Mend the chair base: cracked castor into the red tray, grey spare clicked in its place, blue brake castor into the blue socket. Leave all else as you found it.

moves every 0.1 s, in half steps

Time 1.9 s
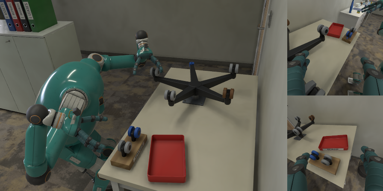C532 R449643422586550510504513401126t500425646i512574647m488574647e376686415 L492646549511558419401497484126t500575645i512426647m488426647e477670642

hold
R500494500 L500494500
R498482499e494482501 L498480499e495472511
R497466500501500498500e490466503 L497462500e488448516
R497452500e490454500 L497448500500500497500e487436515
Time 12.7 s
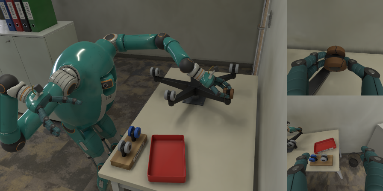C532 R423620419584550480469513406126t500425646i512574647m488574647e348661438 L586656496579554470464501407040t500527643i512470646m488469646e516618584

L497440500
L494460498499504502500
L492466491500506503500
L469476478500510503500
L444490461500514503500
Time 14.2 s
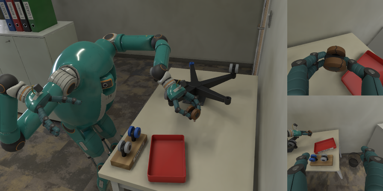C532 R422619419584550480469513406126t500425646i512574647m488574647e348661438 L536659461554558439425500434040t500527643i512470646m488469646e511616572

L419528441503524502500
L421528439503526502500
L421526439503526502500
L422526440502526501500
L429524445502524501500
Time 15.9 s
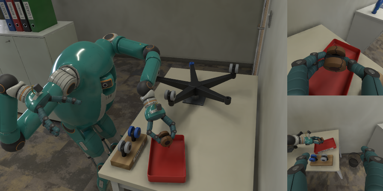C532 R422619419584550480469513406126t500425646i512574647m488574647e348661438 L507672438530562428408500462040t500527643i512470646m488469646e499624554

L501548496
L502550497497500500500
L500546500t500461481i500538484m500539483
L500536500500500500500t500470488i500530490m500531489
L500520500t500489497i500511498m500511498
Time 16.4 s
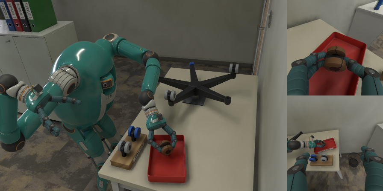C532 R422619419584550480469513406126t500425646i512574647m488574647e348661438 L507683437530561427408500462040t500527643i512470646m488469646e497632553

Lt500501500i500499500m500499500
Lt500502500i500498500m500498500
L500504500t500503500i500497500m500497500
Lt500503500i500497500m500497500
hold
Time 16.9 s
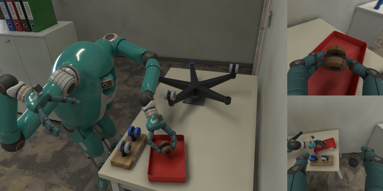C532 R422620419584550480469513406126t500425646i512574647m488574647e348661438 L507684437530562427408500462049t500531643i512466646m488465646e497632553

Lm500499500
Lt500501500
hold
hold
L499496502t500499500
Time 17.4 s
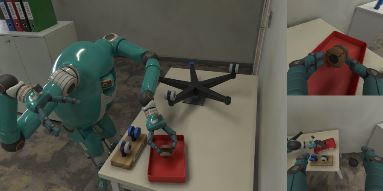C532 R422619419584550480469513406126t500425646i512574647m488574647e348661438 L507684437530562427408500462050t500533643i512465646m488465646e497632553

L497478508t500505501i500496500m500496500e508478506
L495456511t500507502
L494446515500502500500
L488450516500504500500t500504501
L475462521497514498500
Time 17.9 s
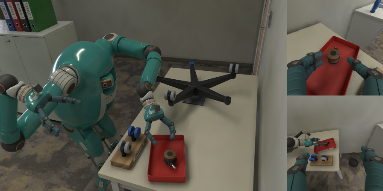C532 R422619419584550480469513406126t500425646i512574647m488574647e348661438 L504672441528561426407500464061t500539645i512461646m488461646e501625556

L458476524492524497500
L446488523491532498500t500501500
L437494518494536498500
L433496513497538500500
L436496510499538502500
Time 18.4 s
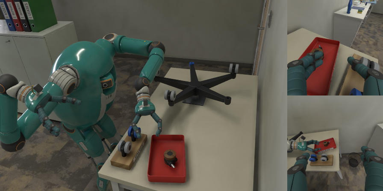C532 R422619419584550480469513406126t500425646i512574647m488574647e348661439 L488669446505556418400500494062t500540645i512461646m488461646e506623564

L441496509500538500500e500464503
L442496507503536500500
L442496507503536500500
L444496506503536500500
L452496504503534500500
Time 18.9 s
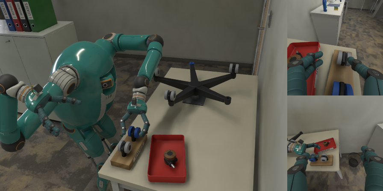C532 R422619419584550480469513406126t500425646i512574647m488574647e348661438 L472668448478558421404500527062t500540645i512461646m488461646e505612563

L458496504503530500500
L469498505502520501500
L485498504500512500500
L494500501
hold
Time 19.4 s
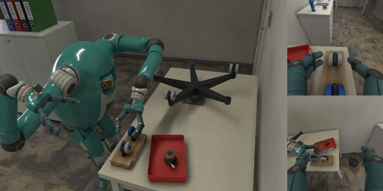C532 R422619419584550480469513406126t500425646i512574647m488574647e348661438 L466668448468558426408500540062t500540645i512461646m488461646e505618562

L498500499
hold
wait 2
L495520494
L491538486501498498500
L490546480
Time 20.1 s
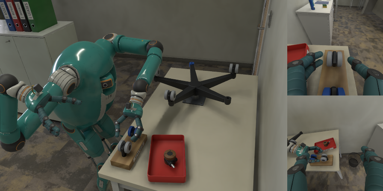C532 R422620419584550480469513406126t500425646i512574647m488574647e348661438 L465673446469559426408500539062t500540645i512461646m488461646e504620560

L491542478500498500500t500496500i500504500m500504500
L491540481t500489500i500511500m500511500
L495530484t500488498i500509499m500509499
L497518490t500498500i500502500m500502500
Lt500497500i500502500m500502500
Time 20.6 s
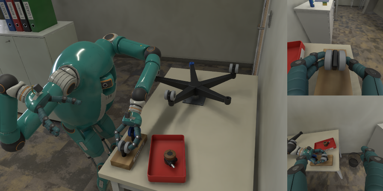C532 R422619419584550480469513406126t500425646i512574647m488574647e348661438 L463681442469559426408500539046t500532645i512468646m488468646e500626556

Lt500480495i500516497m500516497
Lt500463485i500529491m500529491
Lt500457476i500536486m500536486
hold
Lt500457476i500538485m500538485
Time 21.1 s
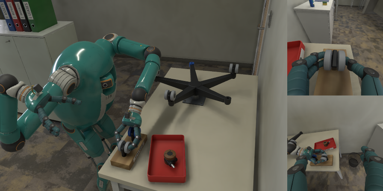C532 R422619419584550480469513406126t500425646i512574647m488574647e348661438 L463681442469559425408500539040t500527644i512470646m488470646e500626556

hold
Lm500538484
hold
L500498500
L500494500
L500486500
L500476500
L500470500
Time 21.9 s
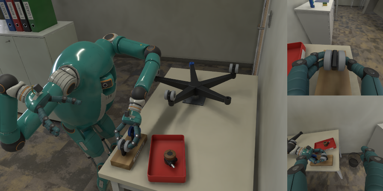C532 R422619419584550480469513406126t500425646i512574647m488574647e348661438 L463678442469559425408500539040t500527644i512470646m488470646e500625556

L500472500
L499478502
L500486500
L500494500
hold
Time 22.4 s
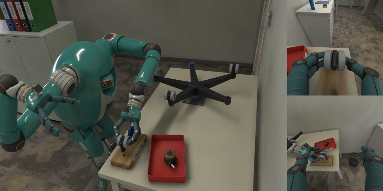C532 R422620419584550480469513406126t500425646i512574647m488574647e348661438 L463673442469559425408500539040t500527644i512470646m488470646e501622556

hold
L511484505500496500500
L526470512500492500500
L553462522501488498500e519454529
L578464532501484498500e526454542
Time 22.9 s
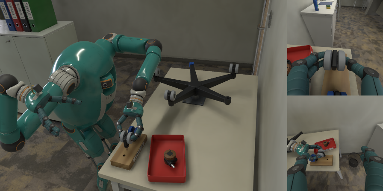C532 R422620419584550480469513406126t500425646i512574647m488574647e348661438 L469668445473559424406500534040t500527644i512470646m488470646e503616560

L593464539501482498500e529460551
L595468540501482498500
L595470540501482498500
L596474541500482500500
L598474539500482500500
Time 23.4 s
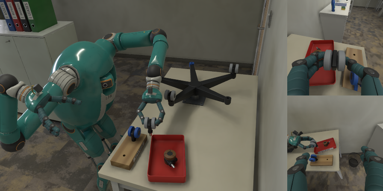C532 R422620419584550480469513406126t500425646i512574647m488574647e348661438 L495660455487560421401501517040t500527644i512470646m488470646e510608574

L598476539500482500500
L598476539500482500500
L596478541501482498500
L596480541501482498500
L598480539500482500500
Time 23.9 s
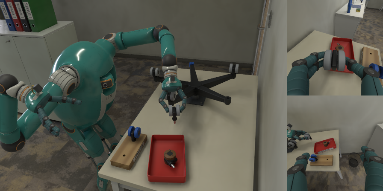C532 R422619419584550480469513406126t500425646i512574647m488574647e348661438 L522654466501560420400502500040t500527644i512470646m488470646e515607587

L599480541500480500500e508496533
L599480541500480500500e506496529
L599482541501482498500e505500524
L599484541500482497500
L598486542498480499500
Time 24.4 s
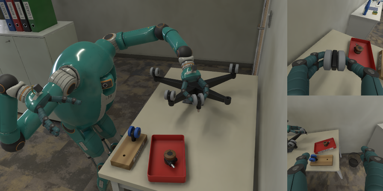C532 R422620419584550480469513406126t500425646i512574647m488574647e348661438 L549649477515560422401502483040t500527644i512470646m488470646e517608594

L598486542500480500500
L598486542500478500500
L595488540500478500500
L589492541501480498500
L578494535501482498500
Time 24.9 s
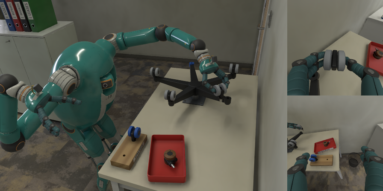C532 R422619419584550480469513406126t500425646i512574647m488574647e348661438 L575646489529561426406502465040t500527644i512470646m488470646e517610595

L552496523500488500500
L526496512500494500500
L509498504
L504500501
hold
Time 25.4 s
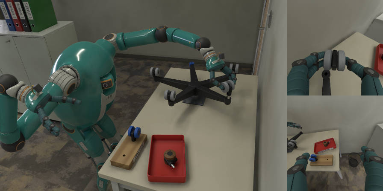C532 R422619419584550480469513406126t500425646i512574647m488574647e348661438 L583645493534561428409503459040t500527644i512470646m488470646e517611594

L500500500t500458478i500539484
hold
hold
hold
L504502518500498500500
L508506536
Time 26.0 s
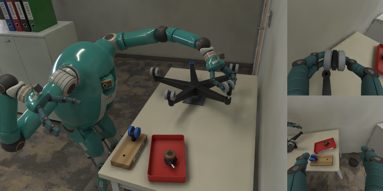C532 R422620419584550480469513406126t500425646i512574647m488574647e348661438 L583645494534561428409503459040t500527644i512471646m488470646e518611595

L513512547500498503500
L512516544500498503500
L509516532
L505516521500498500500
L502518511
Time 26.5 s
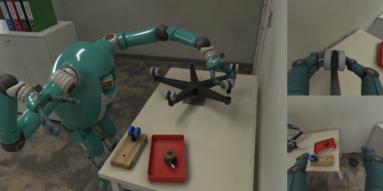C532 R422619419584550480469513406126t500425646i512574647m488574647e348661438 L586649503535561429410502457040t500527644i512471646m488470646e519612603

L501518506
L500518500
L500520500
L500514500
hold
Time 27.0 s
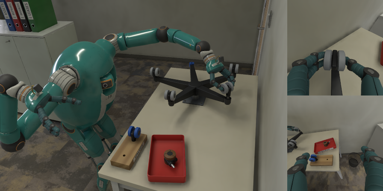C532 R422620419584550480469513406126t500425646i512574647m488574647e348661438 L586654504535561429410502457040t500527644i512471646m488470646e519615604

hold
L500510500
L500522500
L500530500e501508496
L500532500
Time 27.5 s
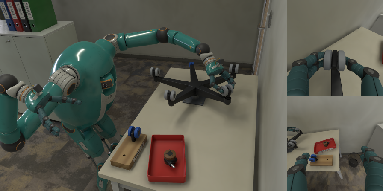C532 R422619419584550480469513406126t500425646i512574647m488574647e348661438 L586657504535561429410502457040t500527644i512470646m488470646e519616604

L500538500
L500546500
L500546500t500457476i500537485m500537485
hold
hold
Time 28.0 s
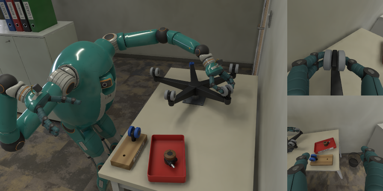C532 R422620420584550480469513406126t500425646i512574647m488574647e348661439 L586658504536558427410502457039t500527644i512470646m488470646e519617605

hold
L500526500
L500510500
L500500500
L500494500
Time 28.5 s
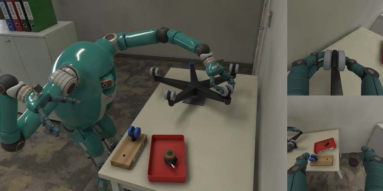C532 R422620419584550480469513406126t500425646i512574647m488574647e348661438 L586657504535561429410502457039t500527644i512470646m488470646e519616604

L500492500
hold
hold
L500496500t500476492i500520495m500520495
L500500500t500499500i500501500m500501500
Lt500501500i500499500m500499500
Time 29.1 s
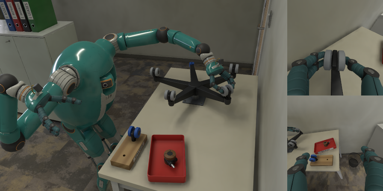C532 R422619419584550480469513406126t500425646i512574647m488574647e348661438 L586657504535561429410502457043t500529645i512469647m488469647e519616604

Lt500502500i500498500m500498500
Lt500502500i500497500m500497500
Lt500504500i500496500m500496500
Lt500506500
Lt500505501i500498500m500498500
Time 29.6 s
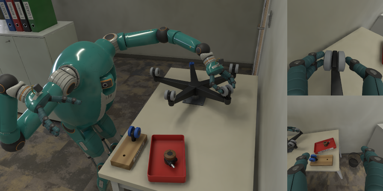C532 R422619419584550480469513406126t500425646i512574647m488574647e348661439 L586657504535561429410502457052t500535645i512465647m488465647e519616604

hold
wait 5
L499502502
hold
hold
hold
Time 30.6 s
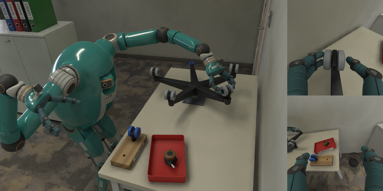C532 R422619419584550480469513406126t500425646i512574647m488574647e348661439 L586657504535561429410502457055t500537646i512465647m488465647e519616604

L496480512t500504500i500496500m500496500
L488460523
L483450530
L477454525500504500500
L453456510500514500500
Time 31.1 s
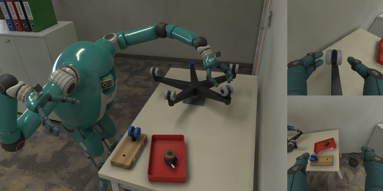C532 R422619419584550480469513406126t500425646i512574647m488574647e348661439 L582648509535561429409502458062t500540646i512461646m488461647e518610612

L425460494497526500500
L408472480497532500500
L402482468497532500500e498494513
L398490460497530500500
L399496455497528500500
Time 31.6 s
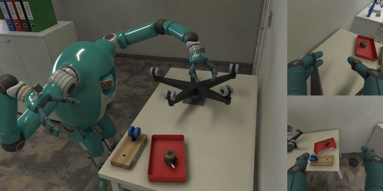C532 R422620419584550480469513406126t500425646i512574647m488574647e348661438 L558641503515559421402501482062t500540646i512461646m488461647e517607617

L403500453497528500500
L401508452497528500500
L403514453497526500500
L401518452499524502500
L402522455499522502500e502502464
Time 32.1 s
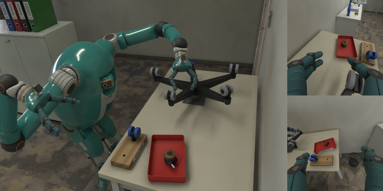C532 R422619419584550480469513406126t500425646i512574647m488574647e348661438 L531643490495558418400501507062t500540646i512461646m488461647e518609611

L403524456499520502500
L404528459499520502500
L402536461499520502500
L404540465500518500500
L405542467500516500500
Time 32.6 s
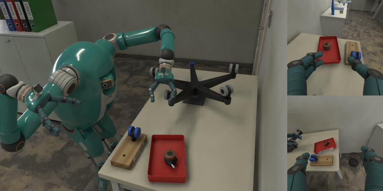C532 R422620419584550480469513406126t500425646i512574647m488574647e348661438 L504652479480557420403500525062t500540646i512461646m488461647e518611601

L402546471497514500500e493496452
L406548476497512500500
L411548482499510502500
L423546486500508500500
L449532492500506500500
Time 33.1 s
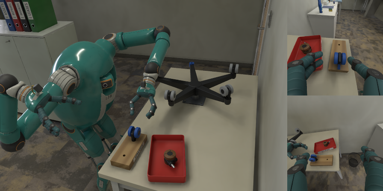C532 R422620419584550480469513406126t500425646i512574647m488574647e348661438 L480664473471556422406500535062t500540646i512461646m488461647e515608588

L475516497
L492506501
L497502500500502500500
hold
L498500499
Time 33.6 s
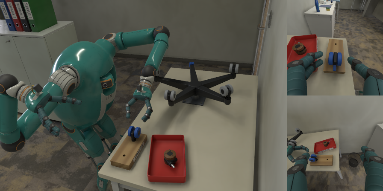C532 R422619419584550480469513406126t500425646i512574647m488574647e348661438 L476667473470556423407500537062t500540646i512461646m488461647e515608586

hold
hold
hold
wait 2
L503498500
hold
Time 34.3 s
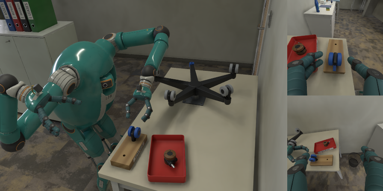C532 R422619419584550480469513406126t500425646i512574647m488574647e348661438 L476666473470556423407500537062t500540646i512461646m488461647e515608585

hold
hold
L495520489500502500500
L490542480500504500500
L489552475500504500500
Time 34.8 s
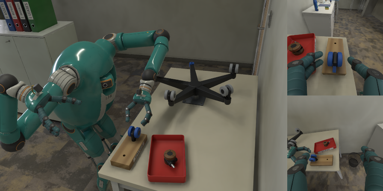C532 R422620419584550480469513406126t500425646i512574647m488574647e348661438 L475672470468556423408500538062t500540646i512461646m488461647e515612583

L492548474t500496500i500504500m500504500
L492542477500502500500t500489500i500511500m500511500
L491536481t500488498i500509499m500509499
L495522489t500498500i500502500m500502500
Lt500497500i500502500m500502500
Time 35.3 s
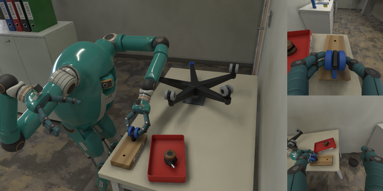C532 R422619419584550480469513406126t500425646i512574647m488574647e348661438 L473680465467556424408500540046t500532645i512468646m488469646e513620577

Lt500481495i500515497m500515497
Lt500465485i500528491m500528491
Lt500456476i500536486m500536486
Lm500535485
Lt500457476i500538484m500537484
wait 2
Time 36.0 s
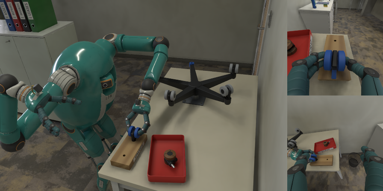C532 R422619419584550480469513406126t500425646i512574647m488574647e348661438 L473681465467556424408500540040t500528644i512471646m488471646e513620576

L500494500
L500486500
L500476500
L500472500
L500470500
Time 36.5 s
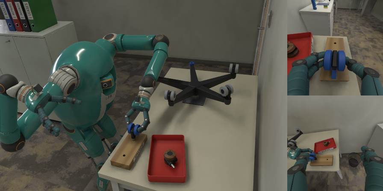C532 R422619419584550480469513406126t500425646i512574647m488574647e348661438 L473676465467556424408500539040t500528644i512471646m488471646e513618577

L500476500
L499486502
hold
L500498500
hold
